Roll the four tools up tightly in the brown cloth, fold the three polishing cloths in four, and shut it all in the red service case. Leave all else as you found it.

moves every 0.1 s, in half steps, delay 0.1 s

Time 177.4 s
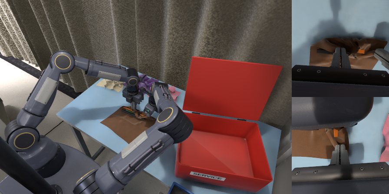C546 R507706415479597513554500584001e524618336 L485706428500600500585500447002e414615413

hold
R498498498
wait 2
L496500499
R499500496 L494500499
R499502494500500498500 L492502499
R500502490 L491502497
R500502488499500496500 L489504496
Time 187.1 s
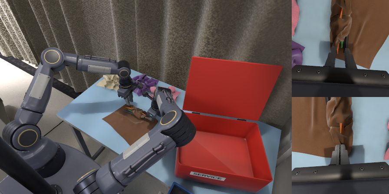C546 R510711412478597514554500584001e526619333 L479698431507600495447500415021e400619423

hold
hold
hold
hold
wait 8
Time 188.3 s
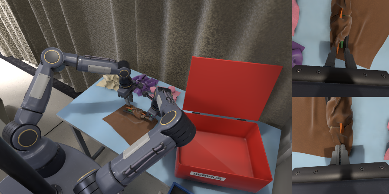C546 R509711412478597514554500584001e526619333 L479698431507600495447500415021e400619423

hold
hold
hold
hold
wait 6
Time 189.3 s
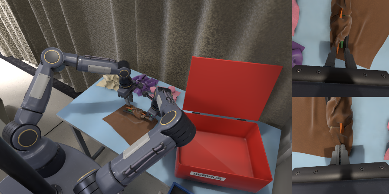C546 R510711412478597514554500584001e526619333 L479698431507600495447500415021e400619423

hold
hold
hold
hold
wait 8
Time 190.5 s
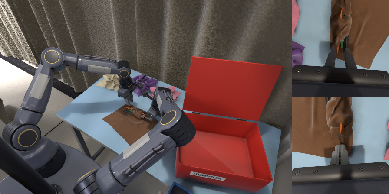C546 R510711412478597514554500584001e526619333 L479698431507600495447500415021e400619423

hold
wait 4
L496502499
L493506497
L489508498
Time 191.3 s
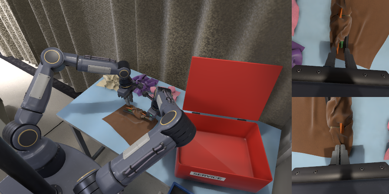C546 R510711412478597514554500584001e526619333 L479699431507600495447500415021e400619423

L489508498502498500500
L489508498
L491508497
L489508498500498502500
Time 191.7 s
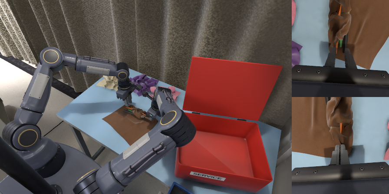C546 R509711412478597514554500584001e526619333 L477701431508600496448500415021e398619423

L490508500
L489506498
L489508498
L491508497502498500500
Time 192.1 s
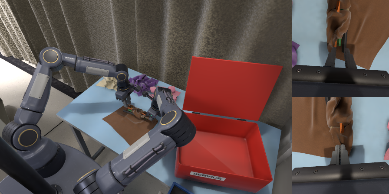C546 R510711412478597514554500584001e526619333 L475703430507600496449500414021e398619423

L491508497502498502503
L491506497
L489508498
L489508498500498500500
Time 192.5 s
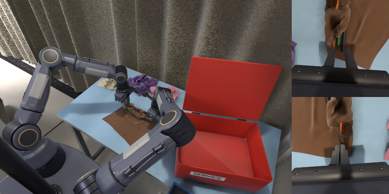C546 R510711412478597514554500584001e526619333 L474705430506600497449500414024e397618423

L491508497
L491508497
L491508497
L489508498500498502500
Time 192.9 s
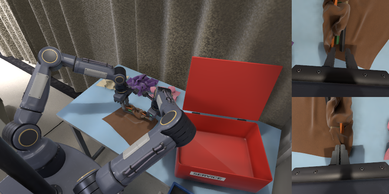C546 R510711412478597514554500584001e526619333 L472707430506600497450500413024e397618423

L491508497
L493510497
L496510499
L496510499
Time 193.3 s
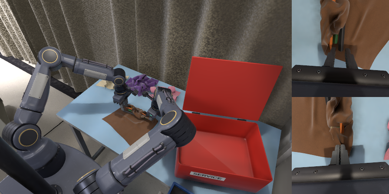C546 R509711412478597514554500584001e526620333 L471709430505600497451500413024e397619424

L496510499
L496510499
L496510499
L498510498
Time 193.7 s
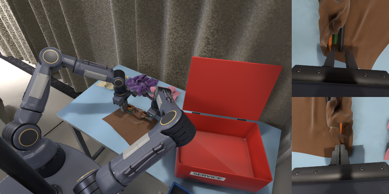C546 R509711412478597514554500584001e526619333 L471711430505600497451500413024e397620424

L498510500
L500512500
L500512498
L500510498
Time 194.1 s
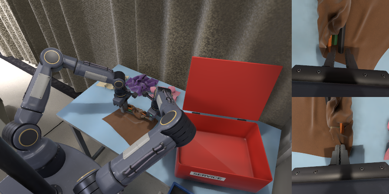C546 R509711412478597514554500584001e526619333 L471714430505600497451500413024e397621424

L498510498
L498510498
L498508498
hold
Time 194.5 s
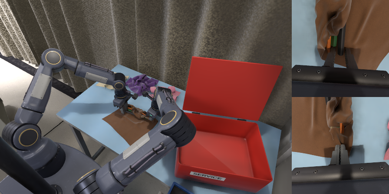C546 R509711412478597514554500584001e526619333 L471716430505600497451500413024e398622425

hold
hold
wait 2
L500498498502498500476
hold
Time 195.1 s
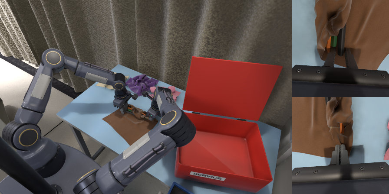C546 R509711412478597514554500584001e526619333 L471716430505600498451500413024e398622425

L498498498500500500500
L498498500
hold
hold
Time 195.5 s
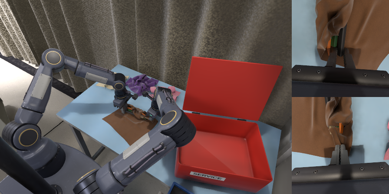C546 R509711412478597514554500584001e526619333 L471716430505600498451500413016e398622425

hold
hold
hold
R498498500
R497498505
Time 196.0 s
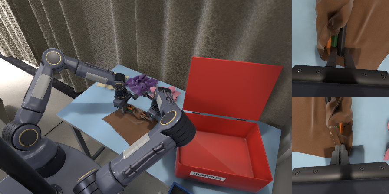C546 R509711412478597514554500584001e526620333 L471716430505600497451500413016e398622425

R495496507500500498500
R493494509499500496500
R493494509 L498498498
R495494509498500498500
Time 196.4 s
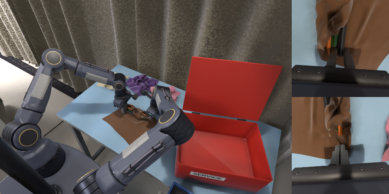C546 R509710414480597514554499584001e525619335 L471716430505600497451500413016e398622425

R495494509498500498500
R495494509
R495496507499500496500
R493494509
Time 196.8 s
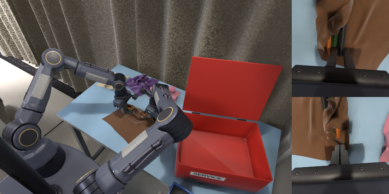C546 R508709416481597512554500584001e524619337 L471716430505600497451500413016e398622425

R493494509498500498500 L498498498
R495496509498500498500
R495498509 L498498498
R493498509500500498500
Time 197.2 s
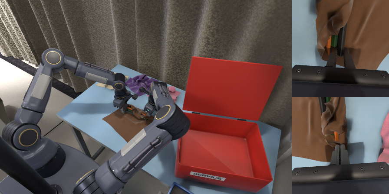C546 R507709418483598511553500585001e522620340 L471716430505600498451500413016e398622425

R495498509 L497498496
R493498509500500498500
R496496511
R496496511500500498500 L498498498
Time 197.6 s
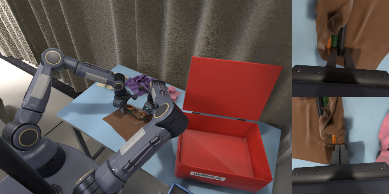C546 R506709421484598511553500585001e521620342 L470716430505600498451500413016e398621425

R495498509 L497498496
R495498509498500498500
R495498509 L497498496
R494498511500500498500 L497498496
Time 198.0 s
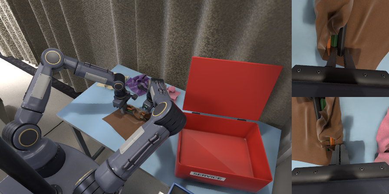C546 R506708423484598510553500585001e520621344 L470716429505600498451500413016e398621425

R495498509 L495498493
R497496507 L494498491
R499496504 L494498489
R499498504 L494498487
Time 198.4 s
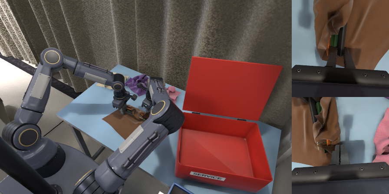C546 R505708424485598510553500585001e520621346 L470716428505600498451500413016e397621424

R499498504 L492498487
R499498504 L492498487
R499498504 L492498489
R499498504 L494498489
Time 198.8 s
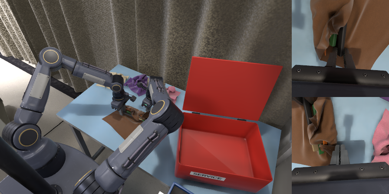C546 R505708426485598510553500585001e519622347 L468716426505600498451500413016e396619424

R501498504 L494498489
R501498504 L492498487e496504503
R499498504 L492498487
R499498504 L492498487
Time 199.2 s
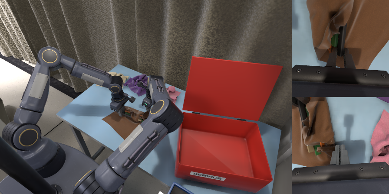C546 R505708427485598510553500585001e519623348 L467716424505600498451500413016e395619424

R499496504 L494498487
R501496504 L494498487
L494498491
R500498502 L495498493
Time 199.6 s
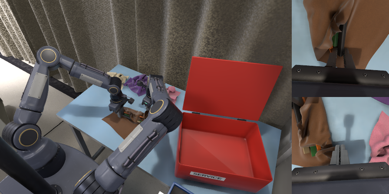C546 R506708428485598510553500585001e519623348 L466716421505600498451500413016e395618423

R498500500
hold
L500498498
hold
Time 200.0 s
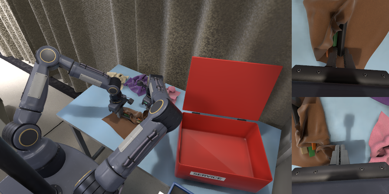C546 R505708428485598510553500585001e518623349 L465716421505600498451500413016e395617423

hold
hold
hold
hold
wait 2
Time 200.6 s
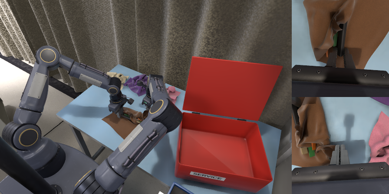C546 R505708428485598510553500585001e518623349 L465716421505600498451500413016e395617423

hold
hold
hold
hold
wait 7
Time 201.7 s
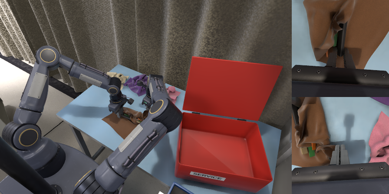C546 R505708428485598510553500585001e518623349 L465716421505600498451500413016e395617423

hold
hold
hold
hold
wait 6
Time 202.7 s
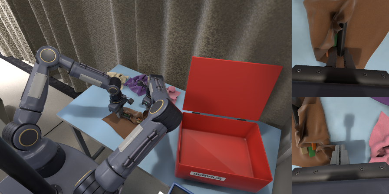C546 R505708428485598510553500585001e518623349 L465716421505600498451500413016e395617423

hold
hold
hold
hold
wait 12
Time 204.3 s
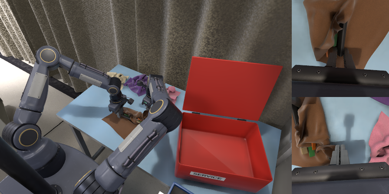C546 R505708428485598510553500585001e518623349 L465716421505600498451500413016e395617423

hold
hold
hold
hold
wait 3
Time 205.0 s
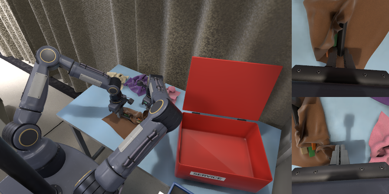C546 R505708428485598510553500585001e518623349 L465716421505600498451500413016e395617423

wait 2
R500496498 L497498496
R500494498 L497498494
R498492498 L494500491
R498492498 L492500489
